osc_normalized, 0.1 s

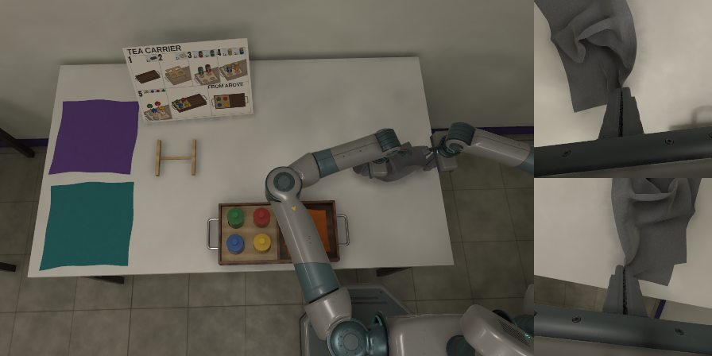R 633 -144 52, 0 0 -100, 100 8 0, 2. L 617 78 52, 0 0 -100, -100 -3 0, 2. Base. Camera 141 436 1417, 32 0 -95, -1 -100 0

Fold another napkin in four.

[0.056, -0.001, 0.057, 0.000, 0.000, 0.000, 0.97, 0.054, 0.010, 0.065, 0.000, 0.000, 0.000, 1.00, 0.000, 0.000, 0.000]
